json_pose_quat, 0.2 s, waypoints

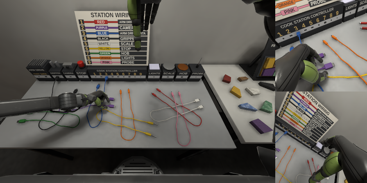R 426 1 1265, 0 0 -100, 100 0 0, 96, tips 15 -12 123, 21 106 124, 4 106 125, -13 107 122, -28 104 102. L 442 184 862, -4 -43 -90, -99 11 -1, 17, tips 15 -25 124, 15 -69 126, 6 -44 74, -10 -40 66, -21 -39 59. Base. Head 0 51. Camera 99 2 1413, 62 0 -78, 0 -100 0
{"right": {"position": [0.426, 0.001, 1.265], "rotation": [0.000, 0.707, 0.707, -0.001], "gripper": 0.096, "thumb": [0.015, -0.012, 0.123], "index": [0.021, 0.106, 0.124], "middle": [0.004, 0.106, 0.125], "ring": [-0.013, 0.107, 0.122], "little": [-0.028, 0.104, 0.102]}, "left": {"position": [0.442, 0.184, 0.862], "rotation": [0.164, 0.648, -0.728, 0.150], "gripper": 0.017, "thumb": [0.015, -0.025, 0.124], "index": [0.015, -0.069, 0.126], "middle": [0.006, -0.044, 0.074], "ring": [-0.010, -0.040, 0.066], "little": [-0.021, -0.039, 0.059]}, "base": [0.000, 0.000, 0.000], "head": [0.002, 0.897]}

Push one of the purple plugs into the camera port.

{"right": {"rotation": [0.000, 0.707, 0.707, 0.000]}, "left": {"position": [0.446, 0.173, 0.854], "rotation": [0.164, 0.651, -0.726, 0.150], "index": [0.014, -0.070, 0.126], "middle": [0.006, -0.044, 0.073], "ring": [-0.010, -0.040, 0.064], "little": [-0.021, -0.039, 0.058]}, "head": [0.005, 0.897]}
